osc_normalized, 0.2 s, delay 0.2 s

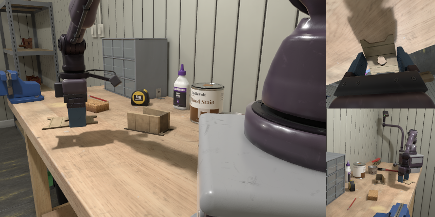R 364 409 65, 0 0 -100, -91 -41 0, 75. Camera -216 110 258, 96 13 -26, 13 -99 1

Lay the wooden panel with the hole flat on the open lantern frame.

[0.153, -0.247, 0.085, -0.009, 0.010, -0.326, -0.51]
